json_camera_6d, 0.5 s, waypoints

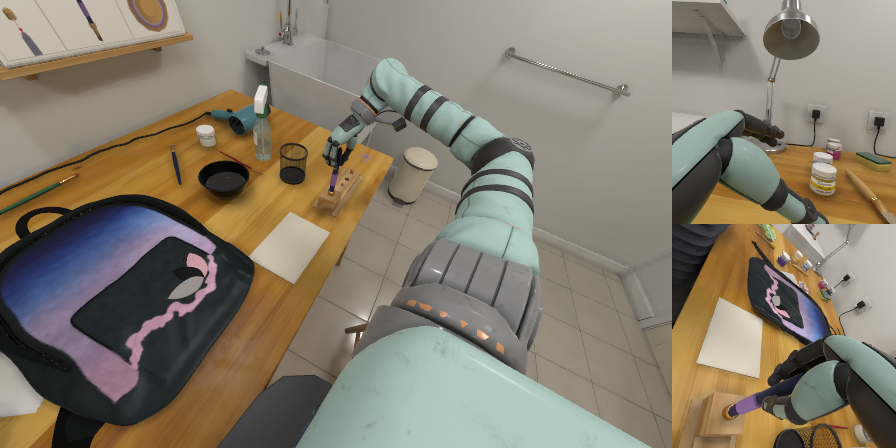R 3 -152 612, -18 63 76, -83 32 -46, 9, tips 13 27 104, 20 49 105, 5 49 105. L -523 444 50, -37 -42 83, 82 28 50, 81, tips 13 10 103, 18 -89 104, 3 -89 105. Base. Head -55 43. Camera 531, 18 -63 -76
{"right": {"position": [0.003, -0.152, 0.612], "rotation": [0.528, 0.710, -0.467, -0.831, 0.316, -0.458], "gripper": 0.009, "thumb": [0.013, 0.027, 0.104], "index": [0.020, 0.049, 0.105], "middle": [0.005, 0.049, 0.105]}, "left": {"position": [-0.523, 0.444, 0.050], "rotation": [0.441, -0.865, -0.239, 0.817, 0.278, 0.505], "gripper": 0.081, "thumb": [0.013, 0.010, 0.103], "index": [0.018, -0.089, 0.104], "middle": [0.003, -0.089, 0.105]}, "base": [0.000, 0.000, 0.000], "head": [-0.960, 0.749]}

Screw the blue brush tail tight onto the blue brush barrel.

{"right": {"position": [0.002, -0.149, 0.615], "rotation": [0.364, 0.755, -0.545, -0.914, 0.178, -0.363], "gripper": 0.000, "thumb": [0.016, 0.051, 0.095], "index": [0.018, 0.040, 0.101], "middle": [0.005, 0.039, 0.100]}, "left": {"position": [-0.523, 0.444, 0.051], "rotation": [0.442, -0.865, -0.239, 0.817, 0.278, 0.505], "gripper": 0.081, "thumb": [0.013, 0.010, 0.103], "index": [0.018, -0.089, 0.104], "middle": [0.003, -0.089, 0.105]}, "base": [0.000, 0.000, 0.000], "head": [-0.959, 0.748]}
